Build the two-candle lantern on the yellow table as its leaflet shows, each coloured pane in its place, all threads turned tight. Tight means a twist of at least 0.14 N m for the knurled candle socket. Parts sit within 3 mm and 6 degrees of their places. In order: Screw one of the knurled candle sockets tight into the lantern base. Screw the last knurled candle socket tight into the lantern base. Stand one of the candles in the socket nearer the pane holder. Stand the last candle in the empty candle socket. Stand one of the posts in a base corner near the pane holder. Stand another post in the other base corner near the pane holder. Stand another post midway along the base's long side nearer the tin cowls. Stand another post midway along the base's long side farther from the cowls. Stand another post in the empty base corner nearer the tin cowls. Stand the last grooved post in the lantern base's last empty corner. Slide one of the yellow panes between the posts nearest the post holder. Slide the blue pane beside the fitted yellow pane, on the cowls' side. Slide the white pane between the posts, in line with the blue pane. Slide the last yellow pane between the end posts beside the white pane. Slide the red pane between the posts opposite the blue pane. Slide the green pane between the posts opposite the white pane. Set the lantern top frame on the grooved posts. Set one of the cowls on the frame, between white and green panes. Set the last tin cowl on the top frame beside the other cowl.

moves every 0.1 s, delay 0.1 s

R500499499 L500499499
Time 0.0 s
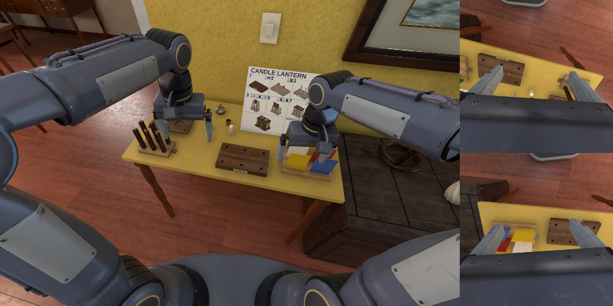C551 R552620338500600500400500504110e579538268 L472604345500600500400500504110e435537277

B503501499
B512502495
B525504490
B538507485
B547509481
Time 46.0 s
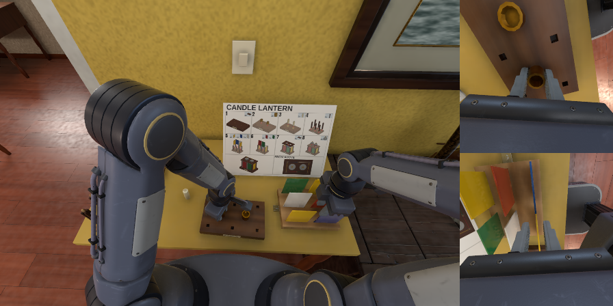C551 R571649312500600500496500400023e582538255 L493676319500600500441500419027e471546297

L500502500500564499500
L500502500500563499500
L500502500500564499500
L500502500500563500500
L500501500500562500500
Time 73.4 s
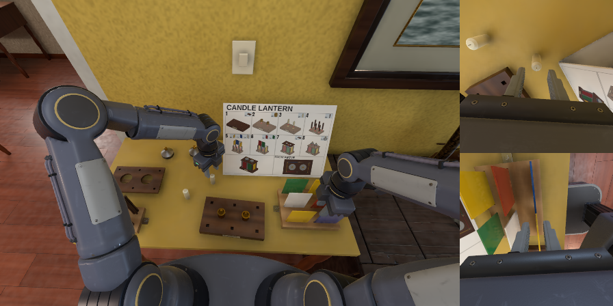C551 R571649312500600500496500400023e582538255 L483664355500600500563500578038e432561316

L500507499500495500500
L499515499500490500500
L499524500500483500500
L499529500500479500500
L499527500500481500500
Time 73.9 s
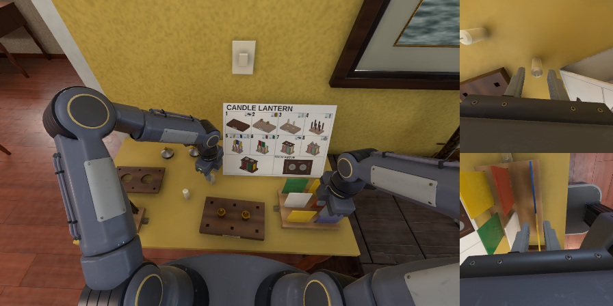C551 R571649312500600500496500400023e582538255 L483671356500600500548500588038e434563318

L499520500500486500500
L500509500500493500500
L500503499
hold
hold
L499499499500500500472
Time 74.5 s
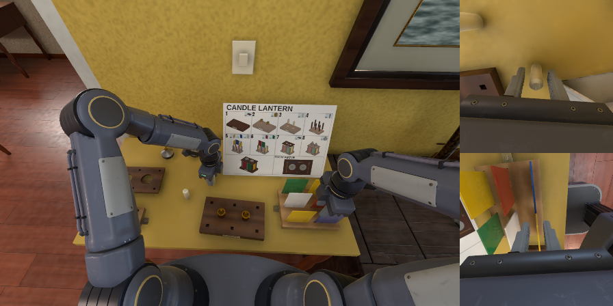C551 R571649312500600500496500400023e582538255 L483679356500600500533500595038e437566321

hold
hold
hold
hold
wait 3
L504491494
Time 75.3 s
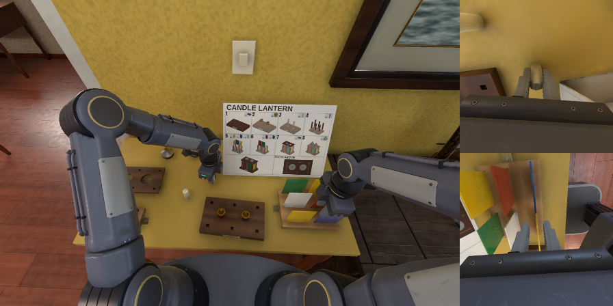C551 R571649312500600500496500400023e582538255 L483679356500600500533500595019e437566321

L509481488
L518468477
L526460467
L533459458
L537464453
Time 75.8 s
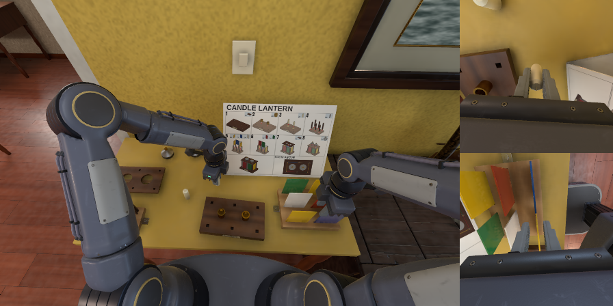C551 R571649312500600500496500400023e582538255 L490667347500600500533500595019e439558315

L539475450
L538487451
L533496456
L528499463
L518500476
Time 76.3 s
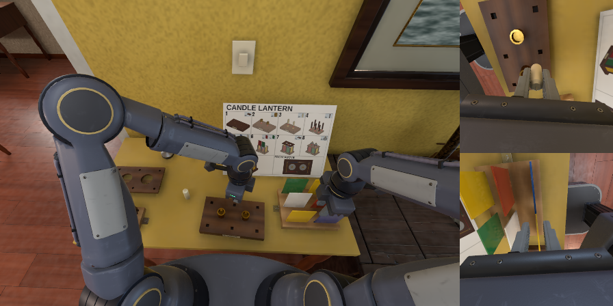C551 R571649312500600500496500400023e582538255 L509656323500600500533500595019e449550306

L510502486
L503506494
L501509498
L500506499
L499502499
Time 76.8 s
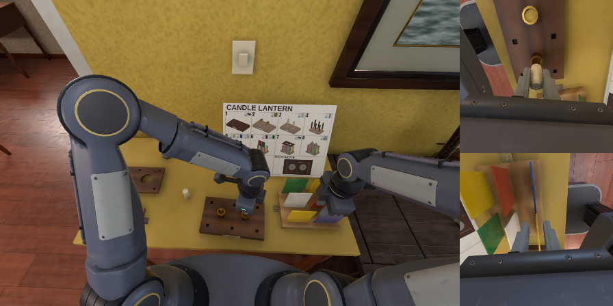C551 R571649312500600500496500400023e582538255 L515658317500600500532500595019e455550307

hold
hold
L499507499
L499514499
L499518499
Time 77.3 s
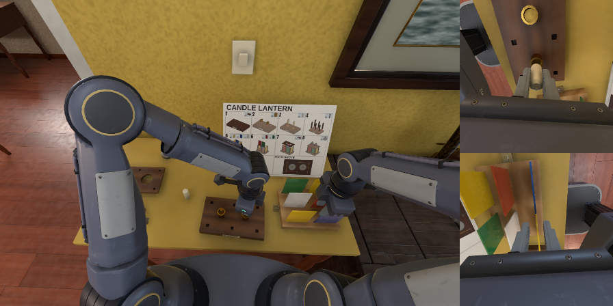C551 R571649312500600500496500400023e582538255 L515661317500600500533500595019e456550308

L499517500
L499516499
L499514499
L499508499
hold
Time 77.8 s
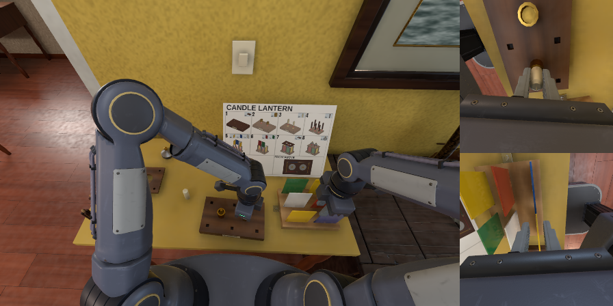C551 R571649312500600500496500400023e582538255 L514670317500600500532500595019e460554311

hold
L499501499500500500519
hold
hold
hold
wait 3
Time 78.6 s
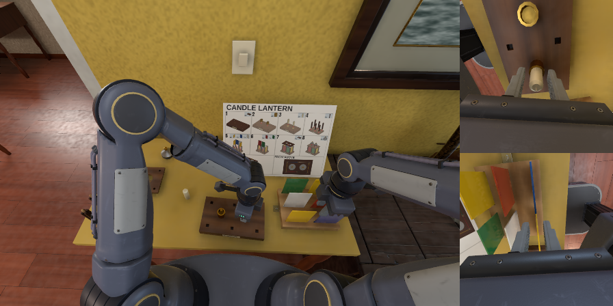C551 R571649312500600500496500400023e582538255 L514670317500600500532500595038e461554311

hold
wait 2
L497490500
L493481501
L480473503500499500500
L465471506500497500500
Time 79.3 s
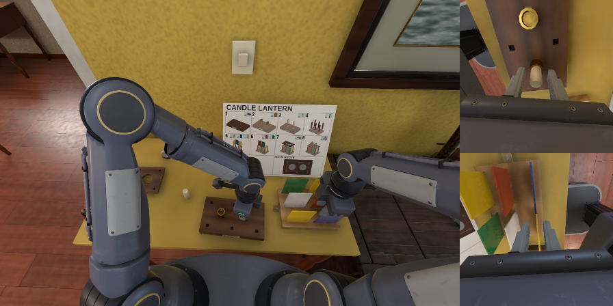C551 R571649312500600500496500400023e582538255 L512665317500600500532500595038e458552310

L450478510500496500500
L441489513500495500500
L435496517500494500500
L434499519500494500500
L436500523500494501500
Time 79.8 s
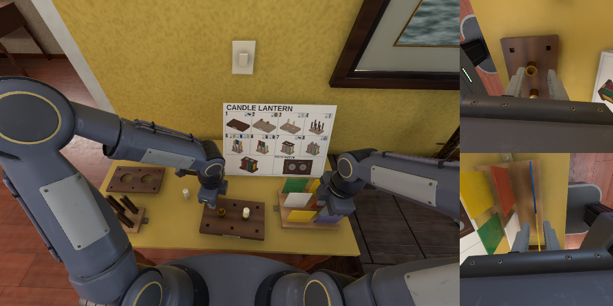C551 R571649312500600500496500400023e582538255 L485657324501600500524500597038e436546298

L440501525500494501500
L454504527500496500500
L466509527500497500500e486510508
L483514519500498501500e493512515
L493516509
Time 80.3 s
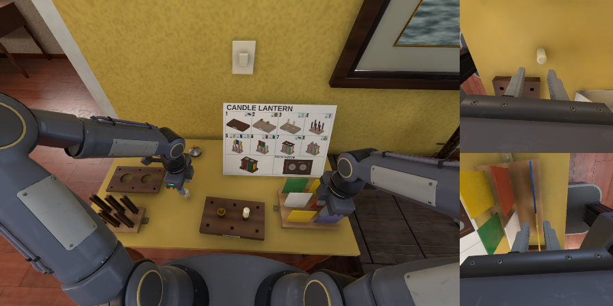C551 R571649312500600500496500400023e582538255 L460660337501600499516500599038e423547293

L499511502
hold
hold
hold
L500506500
L500515500
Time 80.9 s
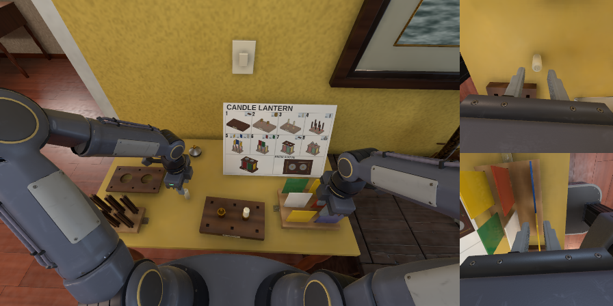C551 R571649312500600500496500400023e582538255 L459664339500600500516500599038e422550297

L500525500
L500529499
L500527499
L499519499
L500510500
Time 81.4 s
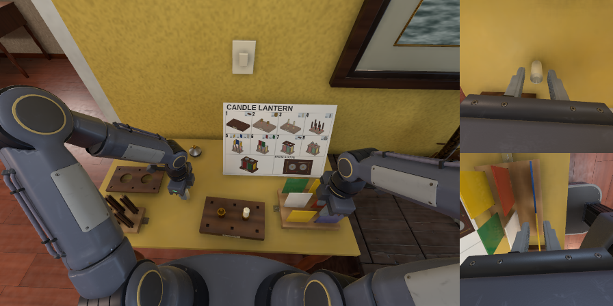C551 R571649312500600500496500400023e582538255 L459676339500600499516501599038e424555306

L500503499
hold
hold
L500499499501500500471
hold
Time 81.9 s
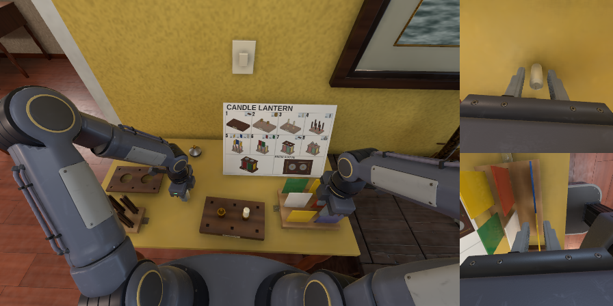C551 R571649312500600500496500400023e582538255 L459678339500600500516500599038e425556308

hold
hold
hold
hold
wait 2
L504490497
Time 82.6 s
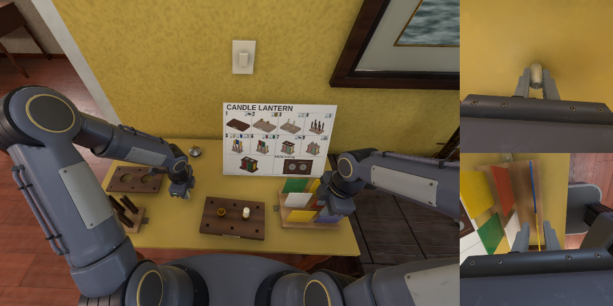C551 R571649312500600500496500400023e582538255 L459678339500600500516500599018e425556308

L511480493
L524466485
L537457477
L547456472
L551464469499500500500
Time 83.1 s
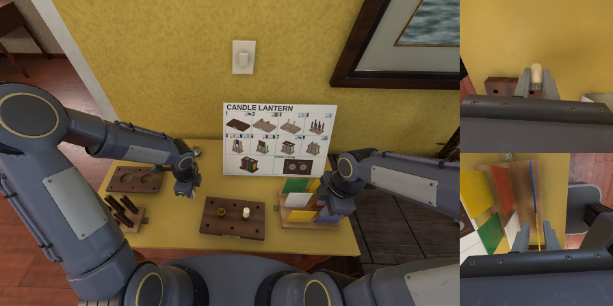C551 R571649312500600500496500400023e582538255 L468666333500600501516499599018e428549299

L549478470
L544491473
L531499481
L518501488
L507505494
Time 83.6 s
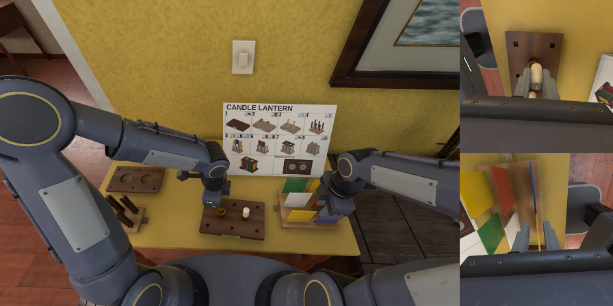C551 R571649312500600500496500400023e582538255 L491656320499600500516500599018e438545297

L502509497
L500507499
L499503499
hold
hold
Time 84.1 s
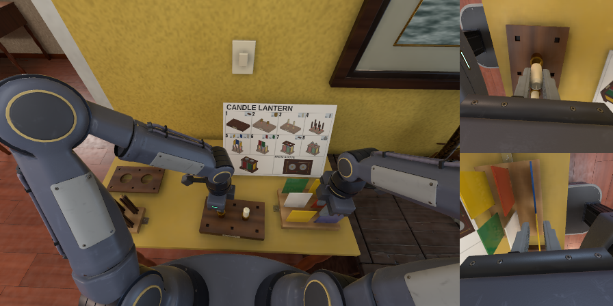C551 R571649312500600500496500400023e582538255 L493659319500600500516500599018e440546299

L500507500
L500514500
L500518499
L500517499
L500516499
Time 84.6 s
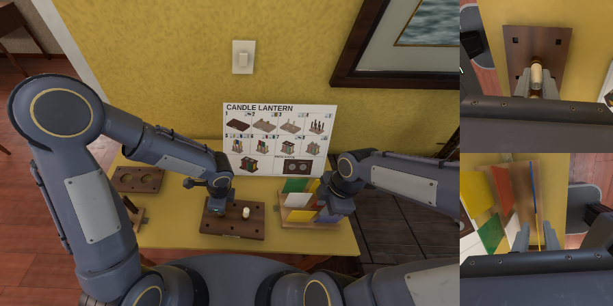C551 R571649312500600500496500400023e582538255 L493665319500600500516500599018e443547303

L500514499
L499508499
L499502499
hold
hold
L499501499500500500519
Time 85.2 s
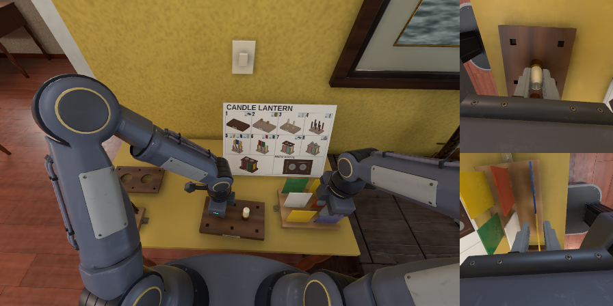C551 R571649312500600500496500400023e582538255 L493669319500600500516500599018e446549306

hold
hold
hold
hold
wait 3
L493492500500496500493
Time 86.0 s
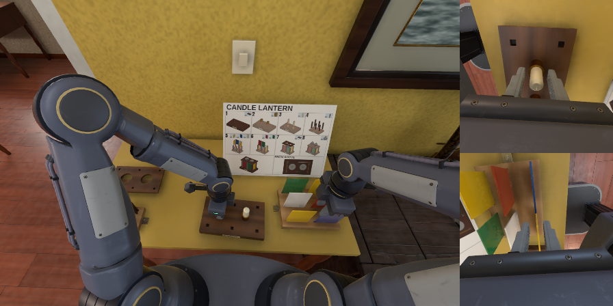C551 R571649312500600500496500400023e582538255 L493669319500600500516500599037e446550306

L485483500500491500500
L472471500500484500500
L462461501500478500500
L452455501500472500500
L446453501500467500500
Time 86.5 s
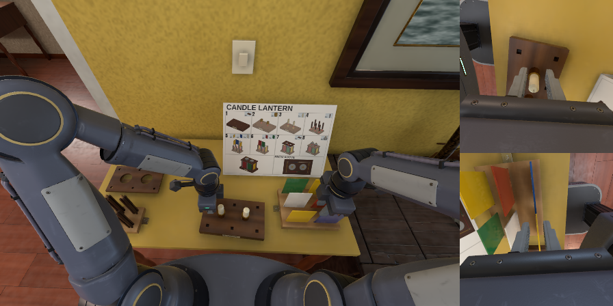C551 R571649312500600500496500400023e582538255 L483658320500600500495500600030e435543294

L441457502500463500500
L440465502499462500500
L440479502499461500500
L441490502499461501500
L441497502500462501500
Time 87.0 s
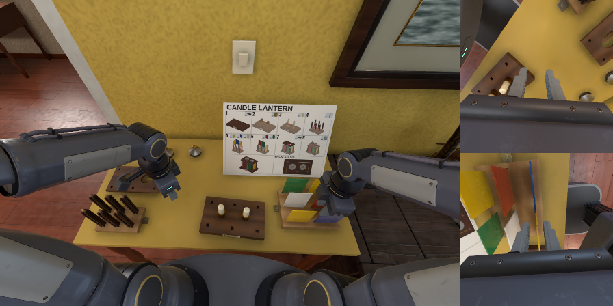C551 R571649312500600500496500400023e582538255 L453639321501600500435500576030e423538262

L441499503500463501500
L443500502500465501500
L448500502500469501500
L457502501500475501500
L467504501500481501500
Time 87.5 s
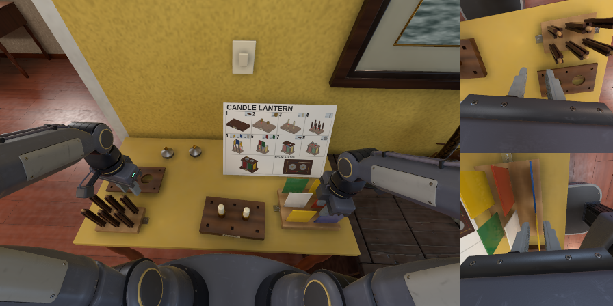C551 R571649312500600500496500400023e583538255 L424639322501600500403500523030e423537256

L481508501500489501500
L491510500
L498507499500499500500
hold
hold
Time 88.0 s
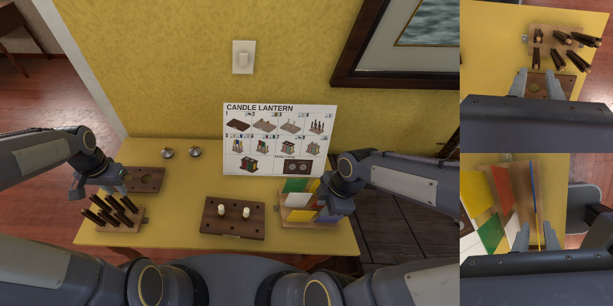C551 R571649312500600500496500400023e583538255 L415642322500600500400500504030e423538259

hold
L501509499
L500521499
L500534498
L500540498
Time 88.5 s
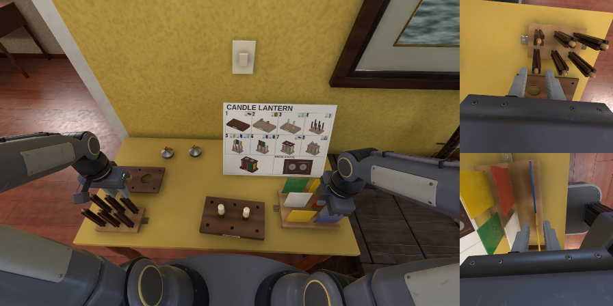C551 R571649312500600500496500400023e582538255 L415648322500600500400500504030e422538262

L501537498
L500527499501499500500
L500514498
hold
hold
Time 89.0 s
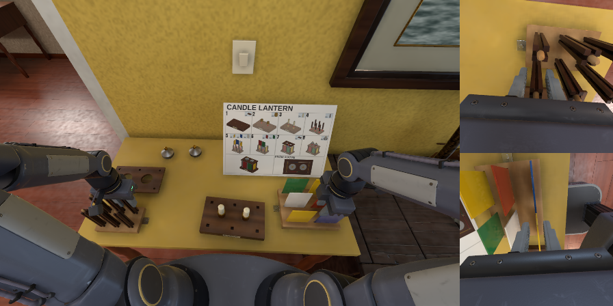C551 R571649312500600500496500400023e583538255 L415663321500600500400500503030e419541274

hold
hold
L500499499500500500476
hold
hold
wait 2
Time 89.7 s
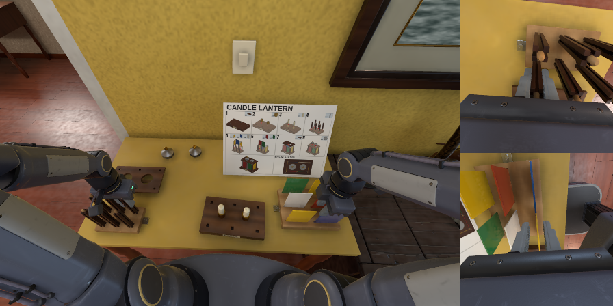C551 R571649312500600500496500400023e583538255 L415662321500600500400500503016e419541274

hold
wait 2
L500491500
L502481500
L508469502
L518463504
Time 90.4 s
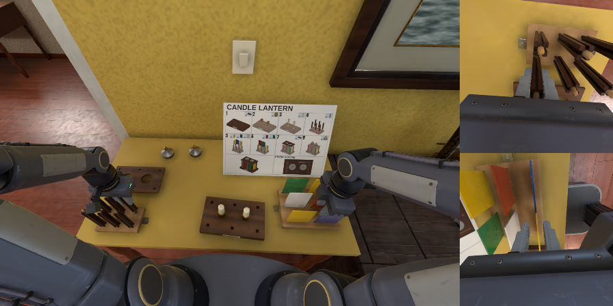C551 R571649312500600500496500400023e583538255 L416657322500600500400500503016e420540271

L533468509500501500500
L546478513
L557489515499501500500
L562497514
L566500512500502500500
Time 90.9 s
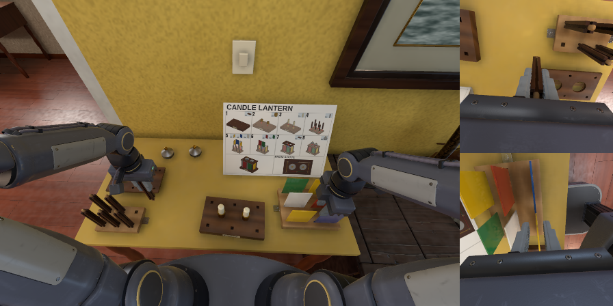C551 R571649312500600500496500400023e583538255 L437645328500600500400500504016e423538267

L567500510
L569500507500502499500
L568500504500502499500
L568499501501502499500
L567499499501502499500e527506530
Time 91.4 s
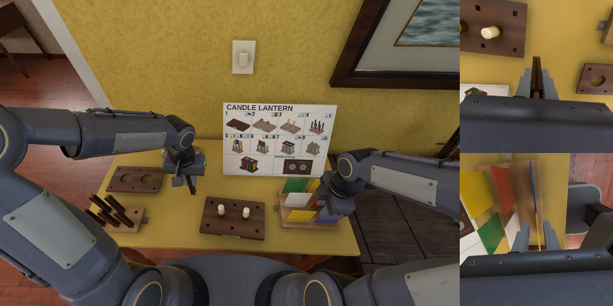C551 R571649312500600500496500400023e582538255 L472646333499600500400499507016e430540284

L568499496
L566500494500501499500
L567500491500502499500
L564500489
L558499488
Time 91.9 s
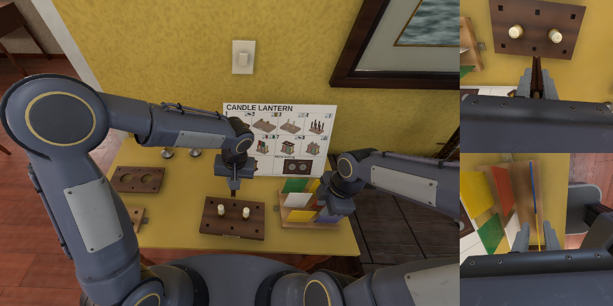C551 R571649312500600500496500400023e582538255 L507646330500600500401500510016e448544297

L548499488500501500500
L532500491
L518501494
L506505498
L501509499
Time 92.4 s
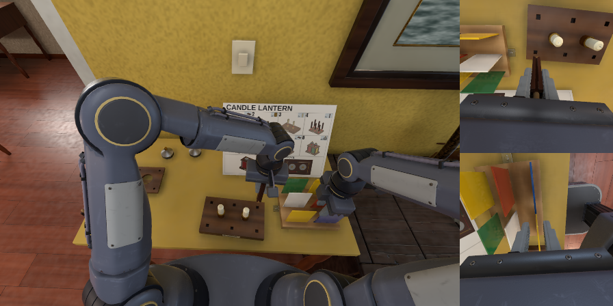C551 R571649312500600500496500400023e582538255 L526646326499600500401499511016e464547301

L499508499
hold
hold
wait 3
L499499500
hold
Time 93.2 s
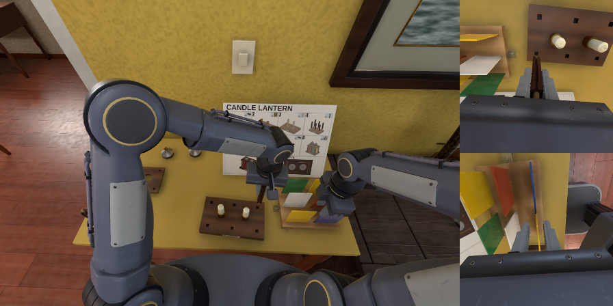C551 R571649312500600500496500400023e582538255 L526649326500600500401500511016e465548302

hold
hold
L499505499
L499512499
L499518499
L499519499
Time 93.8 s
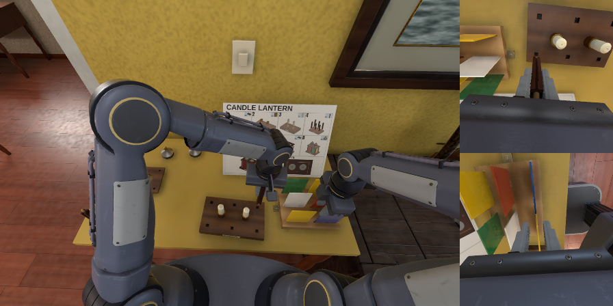C551 R571649312500600500496500400023e582538255 L526652326499600500401500511016e466549303

L499517499
L499514499
L499512499
L499510499
L499506499
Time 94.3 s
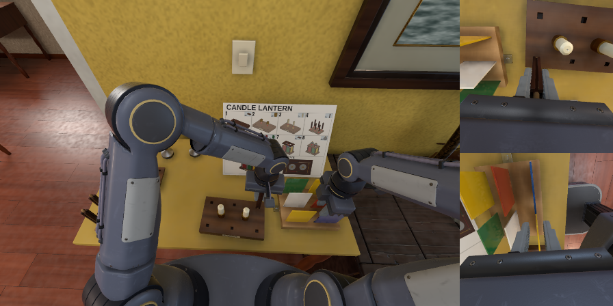C551 R571649312500600500496500400023e582538255 L526660326500600500401500511016e469551306

hold
hold
L499501499500500500514
hold
hold
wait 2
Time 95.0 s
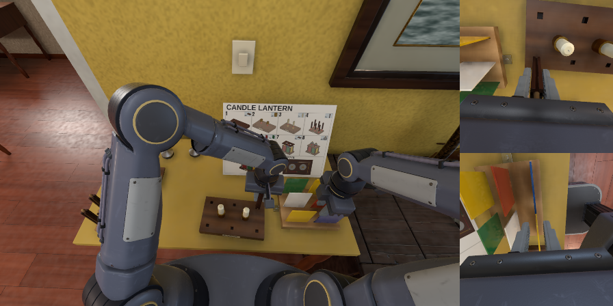C551 R571649312500600500496500400023e582538255 L526661326500600500401500511025e470552307

hold
hold
hold
L500490499
L500480499e489494496
L499466499
